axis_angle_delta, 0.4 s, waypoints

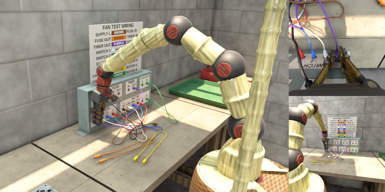R 734 53 78, 18 0 -98, -3 100 0, 16. Base. Camera -177 928 681, 55 -76 -35, -80 -60 4

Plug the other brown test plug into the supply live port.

position: -0.1 0.0 -0.1; rotation: -0.06 0.99 -0.09 0.4; gripper: 2.6
base: 0.0 0.0 0.1
